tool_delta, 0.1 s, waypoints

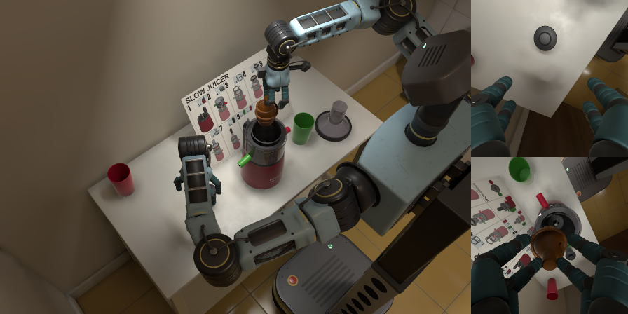R 119 940 795, 0 100 0, 16 0 -99, 45, tips 19 -31 131, 19 31 131, -19 16 131, -19 -16 131. L -101 1105 577, 0 100 0, 92 0 -39, 97, tips 18 57 131, 19 -56 131, -19 -56 131, -19 56 131. Base. Camera 1337, 1 85 53, 100 -1 0

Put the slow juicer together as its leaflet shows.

R497520520501500499499t500500500i500500500m500484494r500515494 L500500500500501500499t500500500i500500500m500499500r500500500 B500500500
